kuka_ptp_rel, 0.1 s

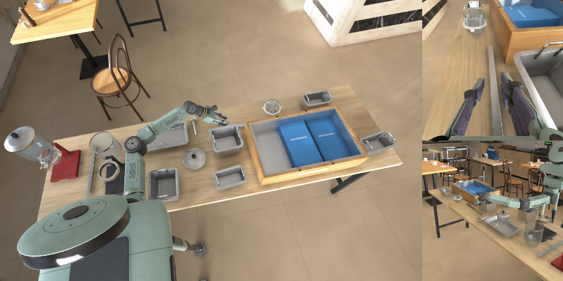R joints -5 92 88 71 57 51 43, 741 -504 87, -11 -77 -63, -99 14 0, 33. Torso joints 559. Base. Camera -1 -359 1194, 49 -3 -87, -18 -98 -7

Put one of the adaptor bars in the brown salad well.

PTP_REL {A1 1.34, A2 -0.64, A3 0.45, A4 -1.01, A5 0.41, A6 -0.72, A7 0.09}
